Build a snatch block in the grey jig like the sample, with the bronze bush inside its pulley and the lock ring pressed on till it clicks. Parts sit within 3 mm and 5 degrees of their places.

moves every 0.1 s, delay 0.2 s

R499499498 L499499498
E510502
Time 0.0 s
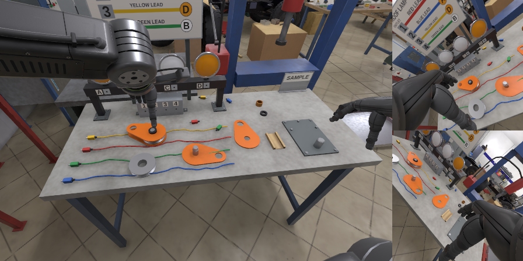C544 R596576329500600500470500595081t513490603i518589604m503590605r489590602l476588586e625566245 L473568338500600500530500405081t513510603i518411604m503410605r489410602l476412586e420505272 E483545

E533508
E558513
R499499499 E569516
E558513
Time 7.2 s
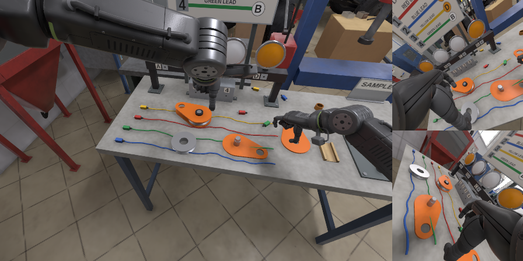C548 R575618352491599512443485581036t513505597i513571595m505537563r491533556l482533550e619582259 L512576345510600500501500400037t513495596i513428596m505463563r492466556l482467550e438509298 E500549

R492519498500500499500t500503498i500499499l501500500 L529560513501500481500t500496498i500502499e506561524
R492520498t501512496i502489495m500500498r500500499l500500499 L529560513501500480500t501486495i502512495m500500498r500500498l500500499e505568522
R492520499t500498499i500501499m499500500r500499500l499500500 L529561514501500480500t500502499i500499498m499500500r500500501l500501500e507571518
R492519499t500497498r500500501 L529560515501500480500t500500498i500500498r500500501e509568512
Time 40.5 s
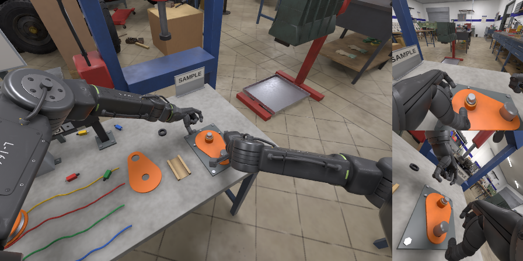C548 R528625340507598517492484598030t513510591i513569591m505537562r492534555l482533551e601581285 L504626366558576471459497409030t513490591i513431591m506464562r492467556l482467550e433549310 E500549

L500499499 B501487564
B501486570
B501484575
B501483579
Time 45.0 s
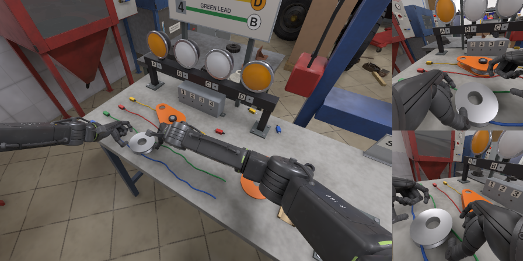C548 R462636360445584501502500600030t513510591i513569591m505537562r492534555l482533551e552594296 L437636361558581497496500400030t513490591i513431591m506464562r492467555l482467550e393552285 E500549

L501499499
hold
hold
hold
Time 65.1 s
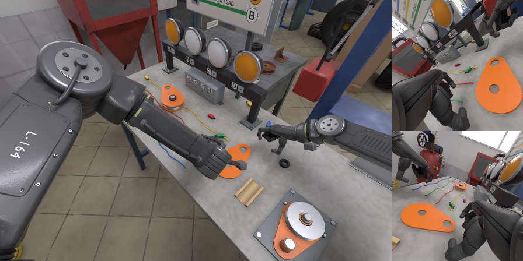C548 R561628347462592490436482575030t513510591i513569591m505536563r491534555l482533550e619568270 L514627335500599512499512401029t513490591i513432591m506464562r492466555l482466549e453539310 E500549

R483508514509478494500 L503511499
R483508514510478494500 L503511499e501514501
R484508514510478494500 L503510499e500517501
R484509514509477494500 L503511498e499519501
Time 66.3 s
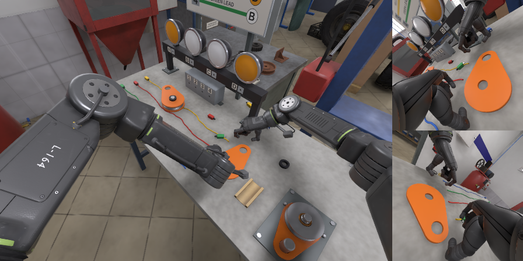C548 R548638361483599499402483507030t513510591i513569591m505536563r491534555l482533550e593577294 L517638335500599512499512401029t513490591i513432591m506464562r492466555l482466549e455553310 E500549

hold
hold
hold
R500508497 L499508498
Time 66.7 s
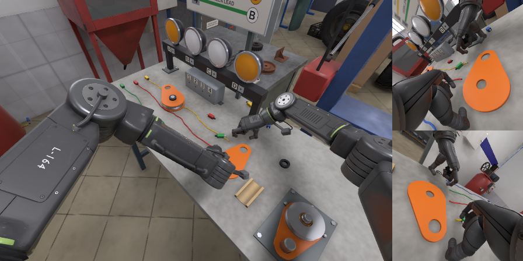C548 R547638363485599500401485501030t513510591i513569591m505536563r491534555l482533550e590576296 L518638334500599512499512401029t513490591i513432591m506464562r492466555l482466549e455555310 E500549

R500516496 L500516496
R500524495 L501524496
R499524495 L501525498
R496518493 L503518501e501524496
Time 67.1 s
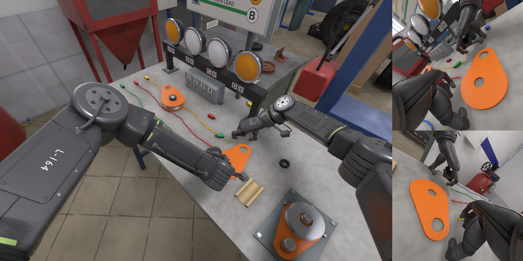C548 R547641362485599500401485501030t513510591i513569591m505536563r491534555l482533550e590577296 L518641334500599512499512401029t513490591i513432591m506464562r492466555l482466549e455557310 E500549

R493510491 L506510505e500518497
R492503490 L507503506e500515497
R491502490t501500500 L507501507e501511498
R492502492 L506501506e501510498
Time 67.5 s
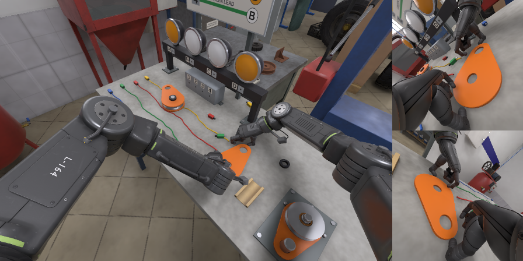C548 R546647361485599500401485501030t512510591i513569591m505536563r491534555l482533550e588581296 L519647335500599512499512401029t512490591i513432591m506464562r492466555l482466549e456563309 E500549

R493501494t505501500 Lt505500500e502505499
R494499496t507502500 L502499504501499499500
R495494497t509503499 L501494504t509498500
R496483497t510504499 L501483503t510497500
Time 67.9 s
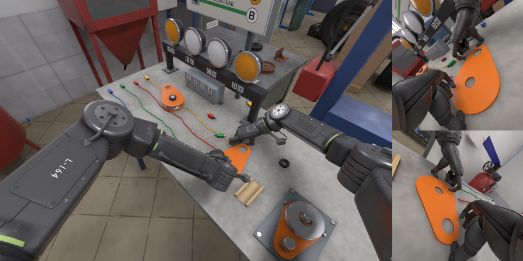C548 R545646360485599501401485501032t507508591i513569591m505536563r491534555l482533550e590581295 L521647336499599512498512401031t507492591i513432591m506464562r492466555l482466549e456566309 E500549

R496471497 L501470502t511496499
R495458496t511505498e516479499 L501457501t511495498
R495450495 L501449500t511494497
R495446495t511506497 L501445501t511493496e496463504
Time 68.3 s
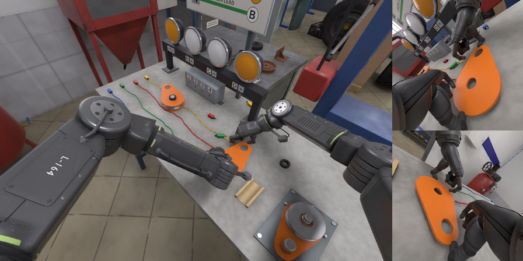C548 R545641359485599500401485501032t508508592i513569591m505536563r491534555l482533550e592579293 L520642336500599512498512401033t508494593i513432591m506464562r492466555l482466549e455563308 E500549

R495445495t511506496e510484500 L501444502t512492495e499453503
R495445496t511506496e512476500 L502443502e502447501
R494447495499501500500e510475500 L503444502t512493495e505443496
R494455495t512506496 L503452502t512493494e506450495
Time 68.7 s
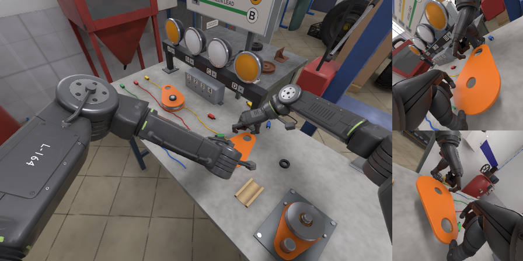C548 R545626359485599501401485500031t510509592i513569591m505536563r491534555l482533550e598572293 L520627336500599512498512401031t509492592i513432591m506464562r492466555l482466549e452553310 E500549

R494465494 L503462502t513494494e507460494
R493478494t512506495 L502475502t513494494e505477496
R493488495
Rt513505495 Lt513496494
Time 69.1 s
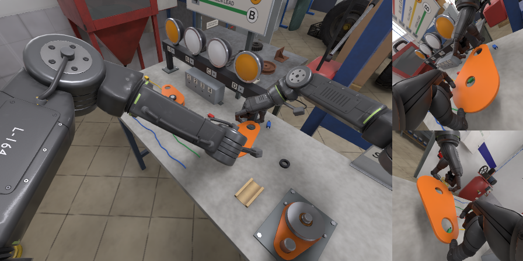C548 R545612359485599501401485501030t510510592i513569591m505536563r491534555l482533550e601564293 L520612336500599512498512401029t509489591i513432591m506464562r492466555l482466549e452536309 E500549

Rt513505495
Rt514505495 Lt514497494
Lt514497495
B500500499
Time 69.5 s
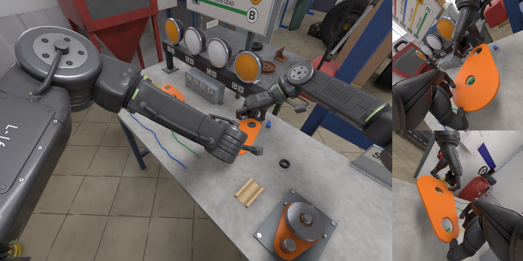C548 R545610359485599500401485500029t510510591i513569591m505536563r491534555l482533550e601563293 L520611335500599512497512401028t511488590i513432591m506464562r492466555l482466549e452534309 E500549

Rt514505494 Lt514497495 B500502495
B499504489
Lt514498495 B498506483
R491498493t513504495 B498508477
L504495503 B498511472
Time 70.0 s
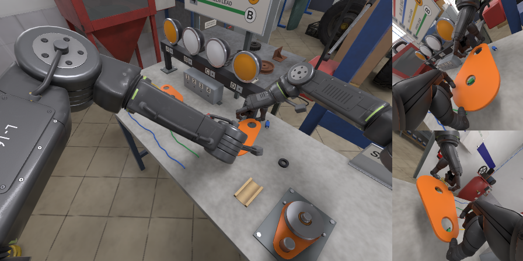C548 R545610359485599500401485500029t511511591i513569591m505536563r491534555l482533550e601563293 L520611335500599512497512401028t512489590i513432591m506464562r492466555l482466549e452534308 E500549

Lt513498495 B498513466
B497515460
Rt513503495 B497516455
B497518450
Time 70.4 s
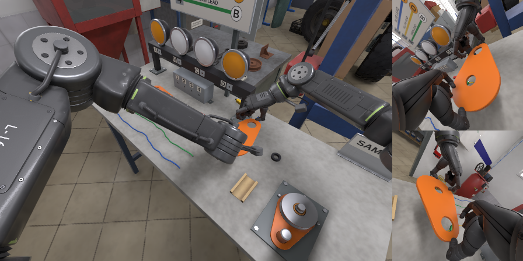C548 R545610359485599500401485500029t511511591i513569591m505536563r491534555l482533550e601563293 L520611335500599512497512401029t512489591i513432591m506464562r492466555l482466549e452534309 E500549

B496520445
B496522440
Rt513503496 Lt512498495 B496524436
B496526432
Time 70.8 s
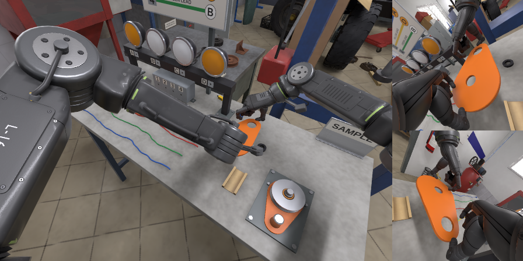C548 R545610359485599500401485500029t511511591i513569591m505536563r491534555l482533550e601563293 L520611335500599512497512401029t512490591i513432591m506464562r492466555l482466549e452534309 E500549

B495527428
B496528424
Rt512503496 B496529421
Lt512497496 B495530418
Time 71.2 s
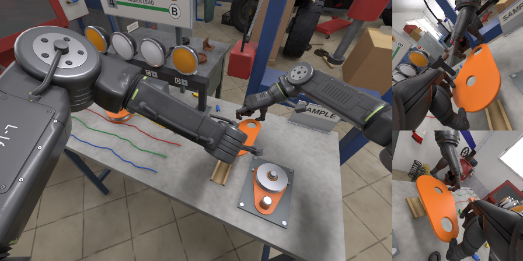C548 R545610359485599500401485500029t511511591i513569591m505536563r491534555l482533550e601563293 L520611335500599512497512401030t512490591i513432591m506464562r492466555l482466549e452534309 E500549

Lt511497496 B495530416
Rt512503496 B495531414
B495532412
B495533411
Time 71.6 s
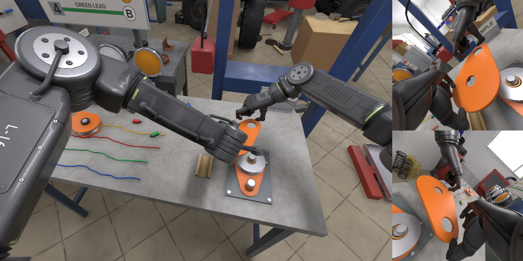C548 R545610359485599500401485500030t511510591i513569591m505536563r491534555l482533550e601563293 L520611335500599512497512401030t512490591i513432591m506464562r492466555l482466549e452534309 E500549

Lt511497496 B495534410
B495534410
B495534409
Lt510497496 B495533410
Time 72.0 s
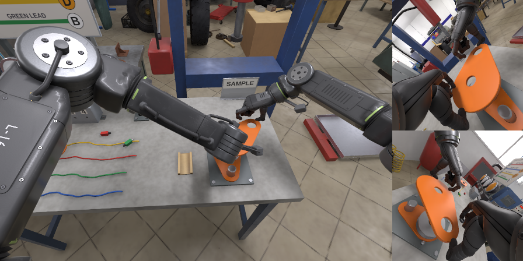C548 R545610359485599500401485500030t511510591i513569591m505536563r491534555l482533550e600563293 L520611335500599512497512401030t511490591i513432591m506464562r492466555l482466549e452534309 E500549

B495533410
Rt511503496 B496532411
B496532413
B495532415
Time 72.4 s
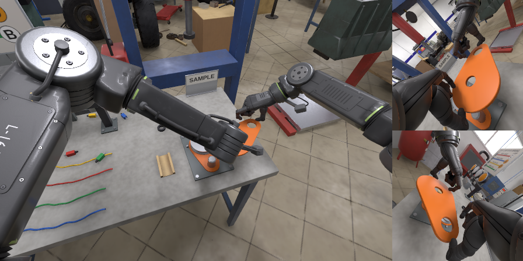C548 R545610359485599500401485500030t511510591i513569591m505536563r491534555l482533550e601563293 L520611336500599512497512401030t510490591i513432591m506464562r492466555l482466549e452534309 E500549

Rt510503497 B495531417
B495530420
B496528423
B496527426
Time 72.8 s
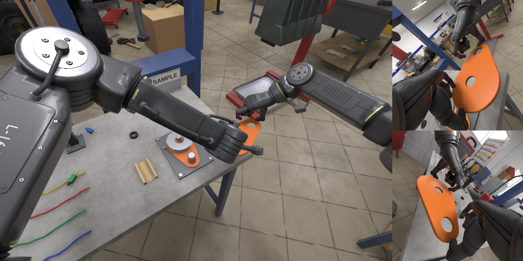C548 R545610359485599500401485500030t511510591i513569591m505536563r491534555l482533550e601563293 L520611335500599512497512401030t510490591i513432591m506464562r492466555l482466549e452534309 E500549

B496526429
B496525433
B496523438
B496521443
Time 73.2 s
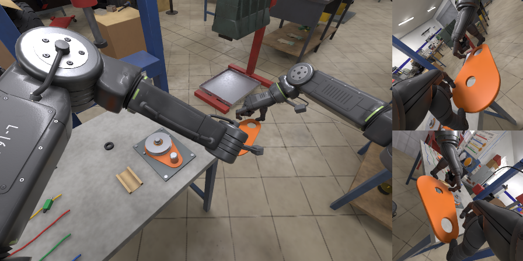C548 R545610359485599500401485500030t510510591i513569591m505536563r491534555l482533550e601563293 L520611336500599512498512401030t510490591i513432591m506464562r492466555l482466549e452534309 E500549

Rt511504497 Lt512497497 B496519447
B497517452
B497516457
B497514463
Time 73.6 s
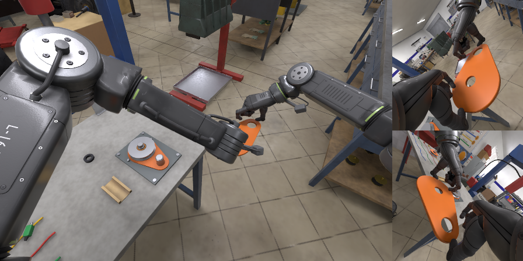C548 R545610359485599500401485500030t510510591i513569591m505536563r491534555l482533550e601563293 L520611336500599513498513401030t510490591i513432591m506464562r492466555l482466549e453534309 E500549

B498512468
B498509474
Rt511505496 B498507480
B499505486
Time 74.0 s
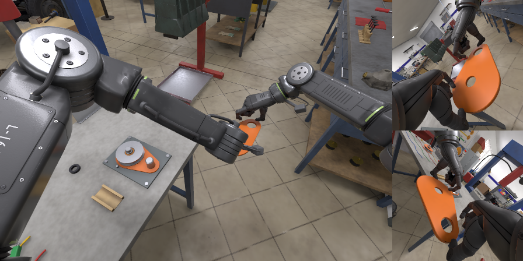C548 R545610359485599500401485500030t510510591i513569591m505536563r491534555l482533550e601563293 L520611336500599512498512401030t510490591i513432591m506464562r492466555l482466549e453534309 E500549

Lt512497496 B500503492
hold
hold
hold
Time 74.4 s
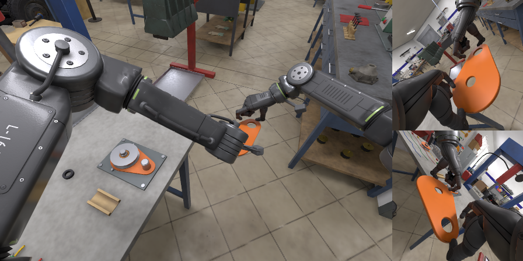C548 R545610359485599500401485500030t511510591i513569591m505536563r491534555l482533550e601563293 L520611336500599513498513401030t510490591i513432591m506464562r492466555l482466549e452534309 E500549

hold
R499500498500500500500 L499500498500500500500
R499506498e497508502 L499506499e500508500
R498515498t510504496e498517502 L499515499e501517500
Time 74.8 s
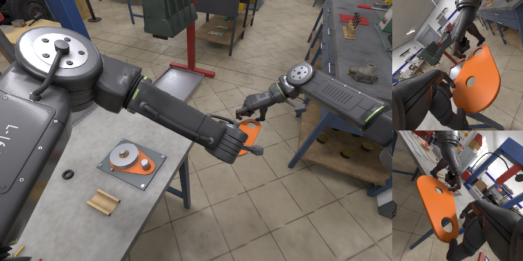C548 R545610359485599500401485500030t511510591i513569591m505536563r491534555l482533550e601563293 L520611335500599512497512401030t510490591i513432591m506464562r492466555l482466549e452534309 E500549

R496524497e499525501 L500523501t509497496e502526500
R495530496e499530501 L501528501e503531500
R495531496t507501497e499531500 L502530502e503533500
R495527496e499530500 L502526501t507499497e503531500
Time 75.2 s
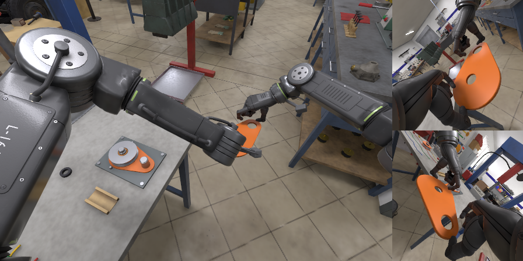C548 R546611360485599500401485500027t514513590i513569591m505536563r491534555l482533550e600562293 L519612335500599512496512401028t515489590i513432591m506464562r492466555l482466549e452533309 E500549

R495520496t506500497e500525500 L502519501t506499497e502524500
hold
Rt506500497 Lt505500497
Rt505499497
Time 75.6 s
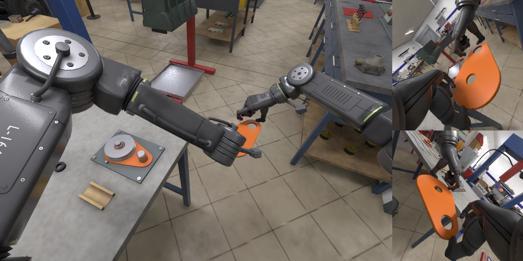C548 R546611360485599500401485500028t514512590i513569591m505536563r491534555l482533550e600563293 L519612335500599512496512401028t514488590i513432591m506464562r492466555l482466549e452534309 E500549

Lt505500497
R495498496t504500497 Lt504499497
hold
Rt504501497 Lt504499497
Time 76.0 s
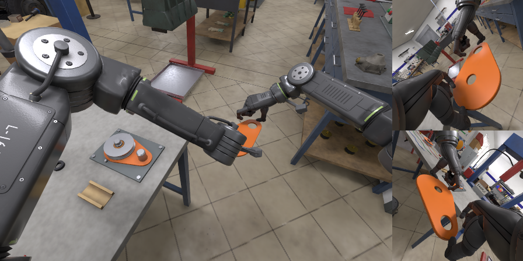C548 R546611360485599500401485500029t514511590i513569591m505536563r491534555l482533550e601564293 L519612335500599512497512401029t514489590i513432591m506464562r492466555l482466549e452534309 E500549

Rt504501497 Lt504499497
hold
Rt504501497 Le499506501
Le493516503
R495498497t504501497 L500497501e489522504
R490498496500503500500t504501498 L493497503500502500500t504499497e486512502
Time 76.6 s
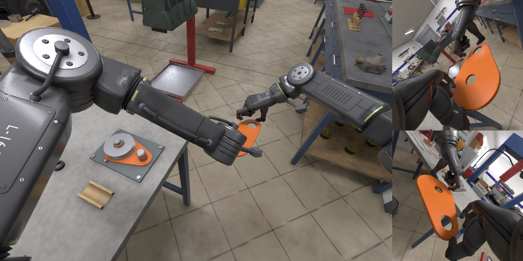C548 R546611360485599500401485500028t513511590i513569591m505536563r491534555l482533550e601564293 L520612335500599512497512401028t513489590i513432591m506464562r492466555l482466549e452534309 E500549

R484498495501506500500 L484497504501505500500e480501500
R474498493501511500500t504501498 L471498507501510500500e467492497
R465497491501515500500t504501498 L459497509501514500500e451492494
R457498489501519500500 L450498511501517500500e438498490
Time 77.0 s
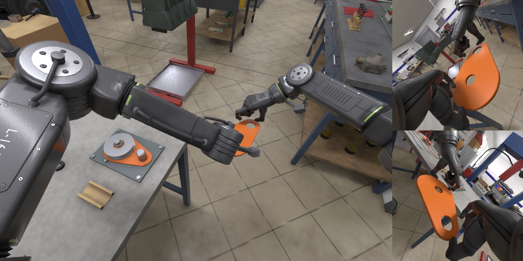C548 R545611359485599500401485502028t512512590i513569591m505536563r491534555l482533550e601564293 L518612335500599512494512401028t512488590i513432591m506464562r492466555l482466549e447538309 E500549

R453498488501520501500 L446498511501518500500e433498485
R451498487501521501500 L445498511501519500500
R451499486501521501500 L446497511501519500500
R451499485502521501500 L447497510501520500500
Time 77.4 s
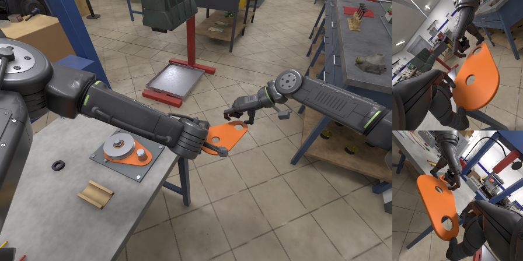C548 R536611358486599503403485517028t512512590i513569591m505536563r491534555l482533550e602563292 L506612338502599514480514403028t512488590i513432591m506464562r492466555l482466549e429537307 E500549

R449498485502520501500 L448498510500520501500e444501469
R448498484502520501500 L448498510501520501500e446505466
R447498484501520502500 L448498510501519501500e453507466
R446498483501520502500 L448498510501520500500t505499498e461502467
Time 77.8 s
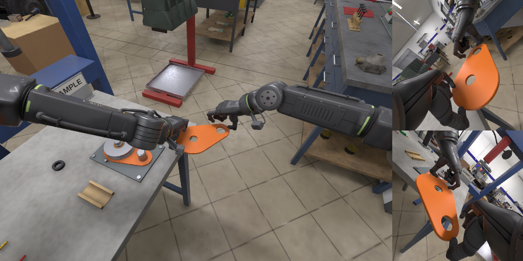C548 R520612355487599508410485541028t512512590i513569591m505536563r491534555l482533550e601560294 L486612342505599514456515411028t512488590i513432591m506464562r492466555l482466549e409537298 E500549

R446498484502520502500 L450498509501519500500e472494472
R452497486502518502500t506501498 L458497508501517500500e482487479
R460497489502515502500 L468496506501514500500e494482489
R467497490502513501500 L475496505500511500500e503475496
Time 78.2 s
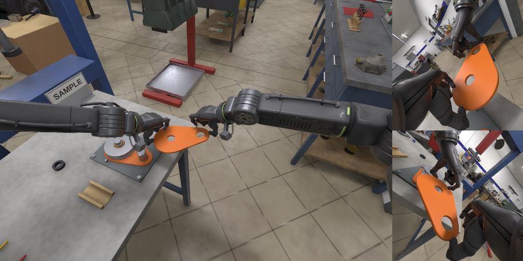C548 R505612350489599512421484559028t512512590i513569591m505536563r491534555l482533550e595559299 L469613345507599513437514423028t512488590i513432591m506464562r492466555l482466549e395538287 E500549

R471497491501511501500 L478496505500509500500e504480498
R466498489501513501500t506502498 L475496507501510501500e488512489
R457498487501515501500 L467496508502513501500t506498497
R448498485502518501500 L458497507501517500500
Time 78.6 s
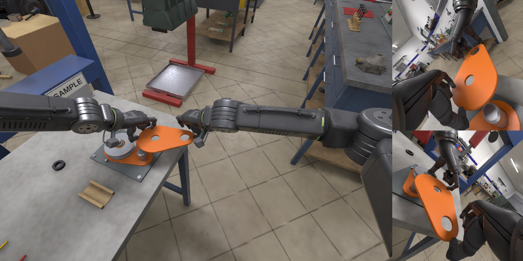C548 R494612348490598515431482570029t512511590i513569591m505536563r491534555l482533550e587564302 L458613347509599512427515434028t512489590i513432591m506464562r492466555l482466549e393532283 E500549

R441498484502520501500 L453497506501519499500
R441498484502521501500t507502498e430513510 L453497506501520499500
R442499484502520501500e427507507 L457497506502519500500
R451500486502517501500e436498505 L466499504502516500500
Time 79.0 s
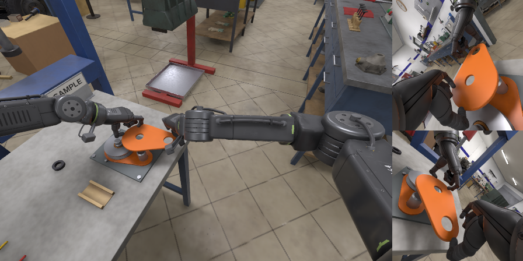C548 R481613344492598517444481580028t511511590i513569591m505536563r491534555l482533550e573569306 L445613350510599512416515447028t512489590i513432591m506464562r492466555l482466549e385545275 E500549

R463502489501513501500e449496502 L477502502501512500500
R477502493501509501500e467495501 L488502500
hold
R494499498t508502498
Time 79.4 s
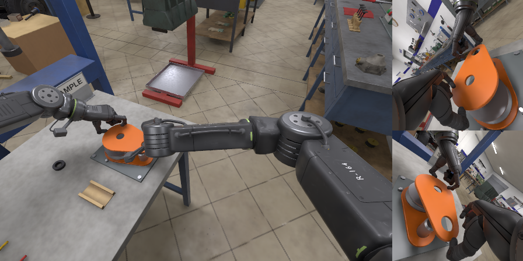C548 R465614340495598520460480589029t511511590i513569591m505536563r491534555l482533550e554571308 L432614352512599512408516464028t512488590i513432591m506464562r492466555l482466549e384551273 E500549

Lt507498498
hold
hold
R497497499e494495501 L506499497499501500500
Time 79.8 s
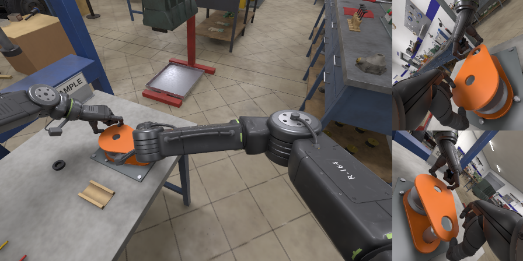C548 R463615339496598520463479591029t511511590i513569591m505536563r491534555l482533550e550570308 L430615353513599511407516467028t512488590i513432591m506464562r492466555l482466549e384552274 E500549

R497498498499503501500e493493501 L507499497498502501500
R498498496498504501500e492490502 L507500496498503501500t507497497
R498499495497504501500e491492501 L507500496498503501500
R498501496e491493501 L507502496
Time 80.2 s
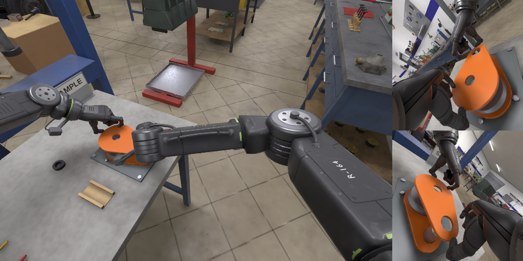C548 R463615339496598520464480591029t512511591i513569591m505536563r491534555l482533550e550569308 L430615353512599510406515468028t512489591i513432591m506464562r492466555l482466549e385552275 E500549

R497504497498503500500t508503497e491493501 L507505497498501500500
R498507498e491493501 L507508497
R498508499e492494501 L507509497
R498508500e493497500 L506509497
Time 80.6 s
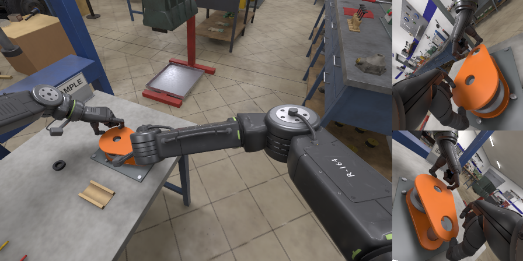C548 R463617338496598518466482592028t512511590i513569591m505536563r491534555l482533550e549567309 L430617352512599508406514471028t512488590i513432591m506464562r492466555l482466549e385553276 E500549

R498508500 L506508497
R497507500 L506507497
R497506500t507503498 L506506497
hold
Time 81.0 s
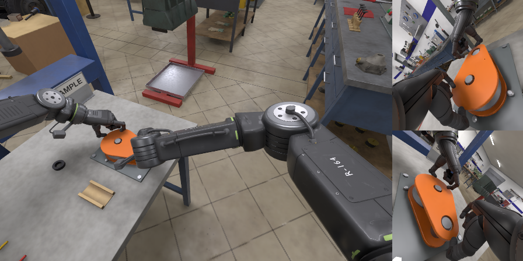C548 R463620338496598517467482593028t512512590i513569591m505536563r491534555l482533550e548566309 L430621352513599508405514471028t512488590i513432591m506464562r492466555l482466549e386555277 E500549

hold
L507498497
hold
hold
R504497497t507501499i499502501 L501498500t507498499i500497501
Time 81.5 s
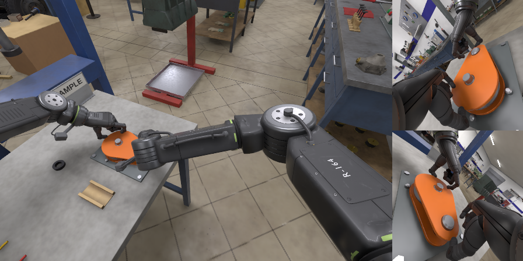C548 R463622338496598517467482593028t512512591i513569591m505536563r491534555l482533550e547567308 L430622352513599508405514471028t512488590i513432591m506464562r492466555l482466549e387556277 E500549

R510496494t508501499 L495497503i499497502
R516496492 L488496506i499497502
R519493490t504503498i500499499 L484493507t504497498i499500500
R516482491t499501499e514484504 L486482505i500502500
R511470494t495497501e508468506 L491471501t496503501i500502499
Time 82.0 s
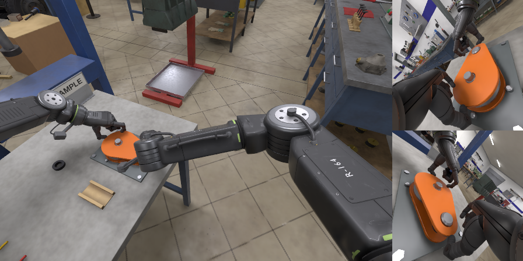C548 R465622336496598518467482593028t518513590i512570592m505536563r491534555l482533550e549567308 L428622353513599507405515471028t517487590i513428592m506464562r492466555l482466549e387556278 E500549

R505461497500500500500t494496501e501452507 L496460487t495505501i500502499
R503458498e499446506 L498456470t495505501e480479470
R502467498t498498500e497455503 L499463450e473483454
R501478498e496468500 L500473437e472489444
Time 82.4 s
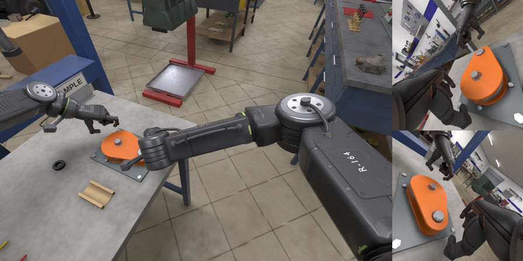C548 R468614335496598518468482593028t515512590i513569591m505536563r491534555l482533550e553559310 L424615354513599507406514470028t515488590i513431592m506464562r492466555l482466549e386553276 E500549

R501492499e497484500 L501483432e476496440
R501502500 L501490434
R501509500 L502493449
R501513499 L502496464
